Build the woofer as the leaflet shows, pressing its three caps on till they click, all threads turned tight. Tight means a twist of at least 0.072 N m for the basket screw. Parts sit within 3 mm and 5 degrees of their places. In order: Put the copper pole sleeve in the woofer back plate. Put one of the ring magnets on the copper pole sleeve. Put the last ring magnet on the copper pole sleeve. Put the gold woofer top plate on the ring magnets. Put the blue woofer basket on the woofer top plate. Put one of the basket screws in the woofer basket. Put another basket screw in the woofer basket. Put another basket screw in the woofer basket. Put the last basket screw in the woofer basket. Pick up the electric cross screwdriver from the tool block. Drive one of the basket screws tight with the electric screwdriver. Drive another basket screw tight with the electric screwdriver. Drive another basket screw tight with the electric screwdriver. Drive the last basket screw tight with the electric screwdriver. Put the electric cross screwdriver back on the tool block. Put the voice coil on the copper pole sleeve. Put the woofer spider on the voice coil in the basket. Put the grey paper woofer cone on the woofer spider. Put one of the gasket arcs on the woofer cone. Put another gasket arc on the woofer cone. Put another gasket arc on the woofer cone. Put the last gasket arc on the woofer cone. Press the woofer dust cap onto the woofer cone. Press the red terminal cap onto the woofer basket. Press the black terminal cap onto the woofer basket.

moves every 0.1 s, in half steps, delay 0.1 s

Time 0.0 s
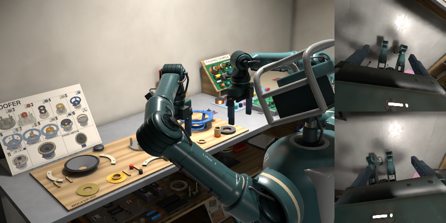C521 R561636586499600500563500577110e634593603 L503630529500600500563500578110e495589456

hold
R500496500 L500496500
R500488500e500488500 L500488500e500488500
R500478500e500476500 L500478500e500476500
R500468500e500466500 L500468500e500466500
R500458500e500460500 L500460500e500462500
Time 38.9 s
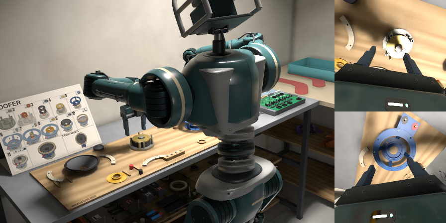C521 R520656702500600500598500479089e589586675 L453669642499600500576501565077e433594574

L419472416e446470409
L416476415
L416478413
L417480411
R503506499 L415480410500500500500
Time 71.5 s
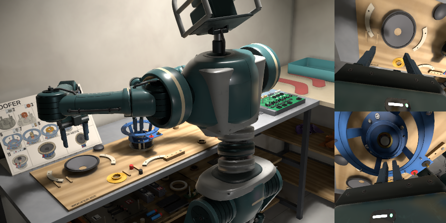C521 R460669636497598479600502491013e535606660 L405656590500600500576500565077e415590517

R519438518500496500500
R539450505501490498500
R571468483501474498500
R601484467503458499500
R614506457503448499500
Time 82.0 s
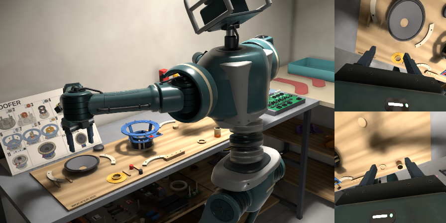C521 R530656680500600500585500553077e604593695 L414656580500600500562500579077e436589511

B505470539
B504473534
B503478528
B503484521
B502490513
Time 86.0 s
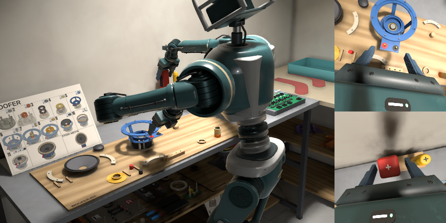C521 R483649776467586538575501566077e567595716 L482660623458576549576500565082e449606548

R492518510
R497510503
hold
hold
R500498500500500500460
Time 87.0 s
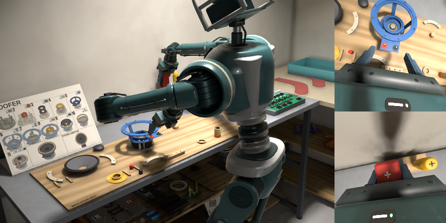C521 R482652777466586538575501566042e563597715 L482660623458576549576500565082e449606548

R500500500500500500490
R499500502500500500490
R500500500500500500490
hold
hold
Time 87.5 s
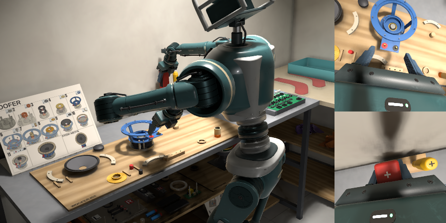C521 R482652777466586538575500566042e563597715 L482660623458576549576500565082e449606548

R500486500 L496508505497500501500
R500470500 L492518510
R498442499 L488528514
R498424499 L484532519
R499422497 L484532519
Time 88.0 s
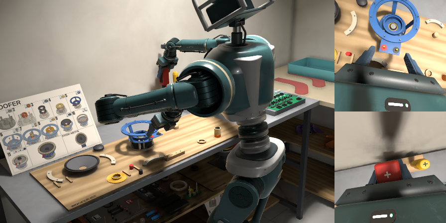C521 R482644777466586538575500566042e564594715 L480665626458577548576501565082e450608549

R499434491 L484530517
R494450465500496500500 L488522514
R488462439498492499500 L493514508
R483472409497482497500
R476478387497472492500 L500500500500500500460
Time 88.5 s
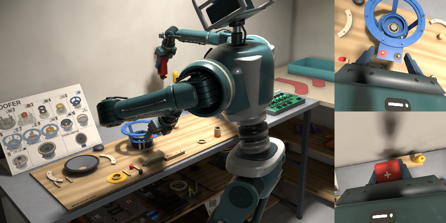C521 R480629768465586536572501569042e567588716 L477671630458577548576501565082e451610550

R474482377497466492500e513484501 L500500500500500500460
R473484375496460494500 L500500500500500500460
R476488372496458494500 L500500500500500500460
R474490371495458496500 L500498500500500500460
R471492372497458497500 L500500500500500500490
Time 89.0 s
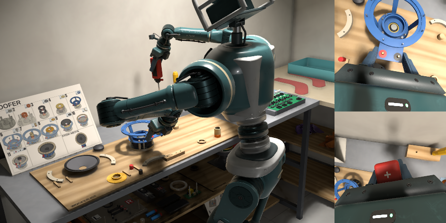C521 R473625734460589521545499590042e570585716 L477671630458577548576501565063e451610550

R473494373496458499500 L500500500500500500490
R473494373497458501500 L501500498500500500490
R473494373499458502500
R473494373499458504500e467492491
R474494376499460504500
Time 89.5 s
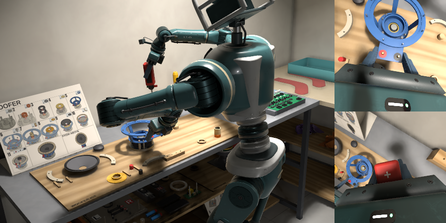C521 R466624699456590503506500600042e564585715 L477671630458577548576501565063e451610550

R474494376500462506500
R474496377499464508500
R477496390500472506500
R481494408500482504500
R487496435
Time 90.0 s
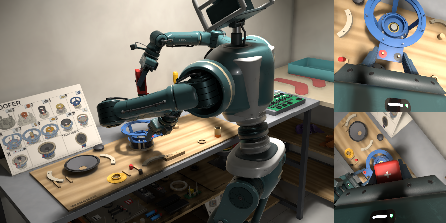C521 R459623667452587488475500597042e552585711 L477671630458577548576501565063e451611550

R492498460
R497498481
hold
R502498501500498500500
hold
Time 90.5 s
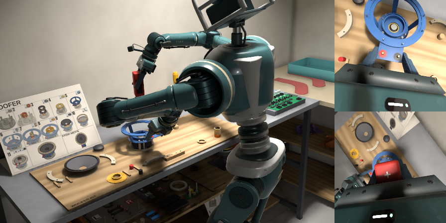C521 R457623659452587487473500596042e546584709 L477671630458577548576501565063e451611550

hold
R500510500
R500524500
R500542500497500501500
R500552500
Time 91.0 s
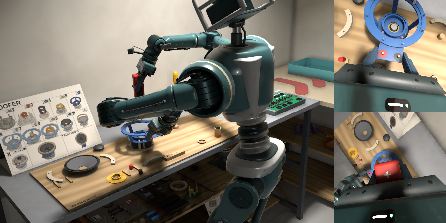C521 R457626659452587486473500596042e546586709 L477671630458577548576501565063e451611550

R502546501
R502530501
R501514498
hold
hold
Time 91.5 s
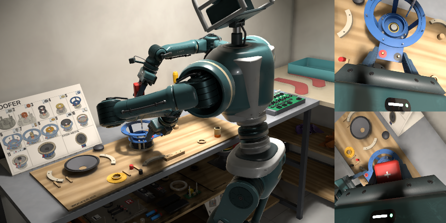C521 R457636659451586486473501596042e547591709 L477671630458577548576501565063e451611550

hold
R502506501501502498500
R502514501
R500516500e499502502
R500516500
R501516498
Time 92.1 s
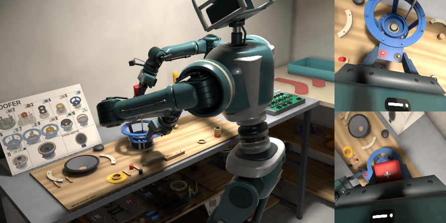C521 R457638659452587486473501596042e547591709 L477671630458577548576501565063e451610550

R500520500
R500522500
hold
hold
hold
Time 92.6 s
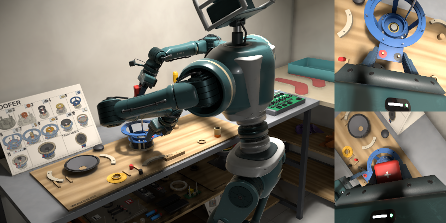C521 R458639659452587486473500596042e547591709 L477671630458577548576501565063e451610550

hold
R500522500
L500498500
R500522500
hold
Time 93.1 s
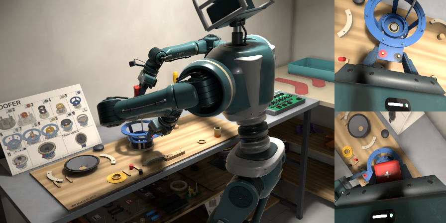C521 R458639659452587487473500596042e547592709 L477671630458577548576501565063e451610550

R500522500
hold
hold
R500522500
hold
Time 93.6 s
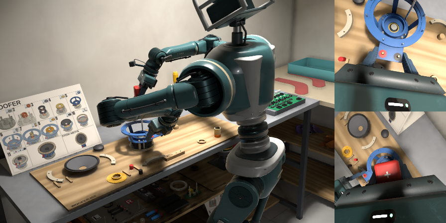C521 R458639659452587487473500596042e547592709 L477671630458577548576501565063e451610550

hold
R500522500
hold
R500522500
L500500500
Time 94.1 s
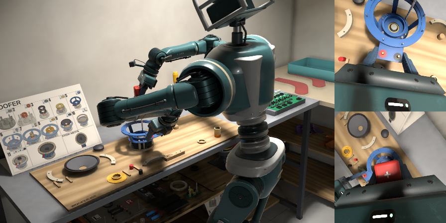C521 R458640659452587487473500596042e547592709 L477671630458577548576501565063e451610550

hold
hold
R500522500
hold
hold
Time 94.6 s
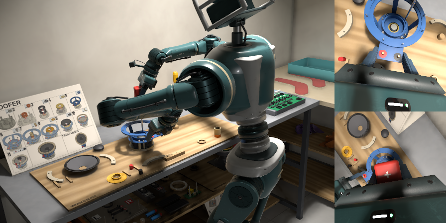C521 R457640659452587487473500596042e547592709 L477671630458577548576501565063e451610550

hold
hold
hold
R499520502
hold
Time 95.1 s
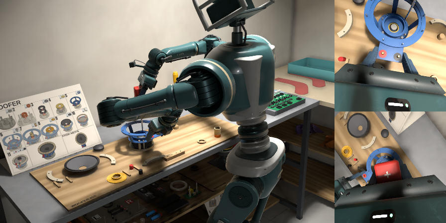C521 R458640659452587486473500596042e547592709 L477671630458577548576501565063e451610550

R502522501
R502522501
hold
hold
hold
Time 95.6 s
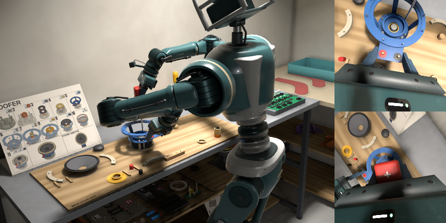C521 R458640659452587486472500596042e547592709 L477671630458577548576501565063e451610550

hold
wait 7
R500512500
R502502501500500500500
R502494501
R502486501
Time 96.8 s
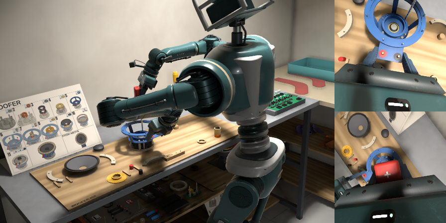C521 R458640659452586486472500596042e547592709 L477671630458577548576501565063e451610550

R501476498
R495466496
R483472483
R464484471
R451492461500502500500
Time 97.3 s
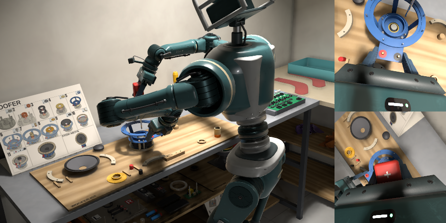C521 R456635658452586486473500596042e545590708 L477671630458577548576501565063e451610550

R450498458
R461504467
R477506482
R490504494
hold
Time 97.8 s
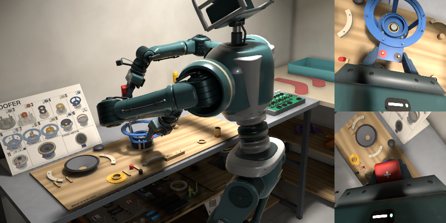C521 R445635649452587487474500596042e533590700 L477671630458577548576501565063e451610550

hold
hold
R503508499499500497500
R503516499
R503518499
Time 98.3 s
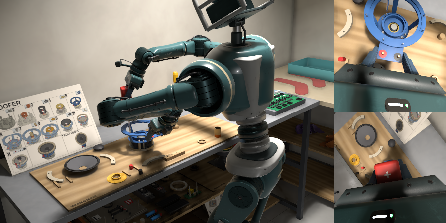C521 R445637648453587486473501596042e533590700 L477671630458577548576501565063e451610550

R502518501
R500518500
R503518499
R503520499
hold
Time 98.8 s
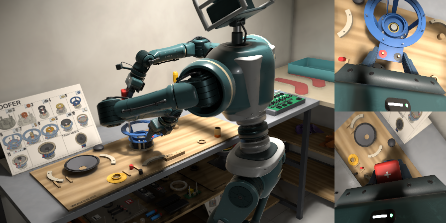C521 R445639648452586486473500596042e533592700 L477671630458577548576501565063e451610550

R500520500
hold
hold
hold
R502520501
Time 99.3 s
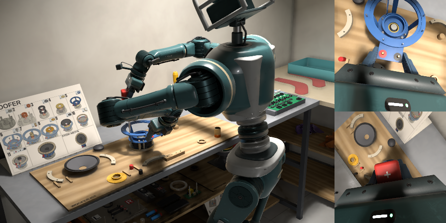C521 R445639648452587486473500596042e533592700 L477671630458577548576501565063e451610550

hold
hold
R500520500
hold
hold
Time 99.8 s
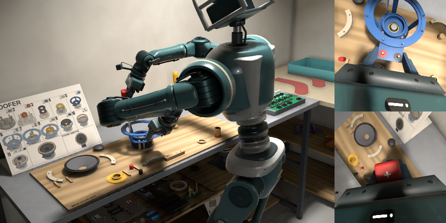C521 R445639648452587486473501596042e533592700 L477671630458577548576501565063e451610550

hold
R502520501
hold
hold
R500520500
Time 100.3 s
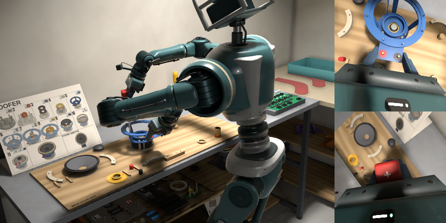C521 R445640648452586486473501596042e533592700 L477671630458577548576501565063e451610550

hold
hold
hold
hold
R502520501
